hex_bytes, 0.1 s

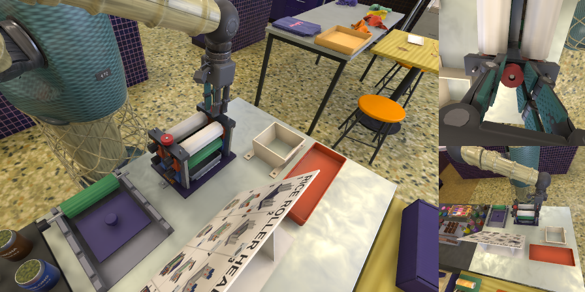R 9 395 532, 0 100 0, -59 0 81, 27. Base. Camera 1432, 4 73 68, 100 -5 0

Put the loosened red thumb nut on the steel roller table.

8008008007FE7FF560FF7800800800
